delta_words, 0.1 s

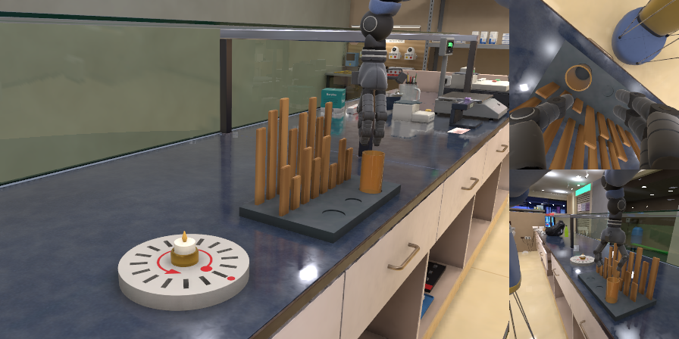R 288 238 1154, -1 100 -4, -3 -4 -100, 71, tips 0 -47 177, 15 46 178, -15 46 179. Base. Camera 423, 0 28 96, 100 -2 0

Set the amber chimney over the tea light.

R right 24 down 8 away 28 tipaway 1 open 1i500500500m500500500 B500500500
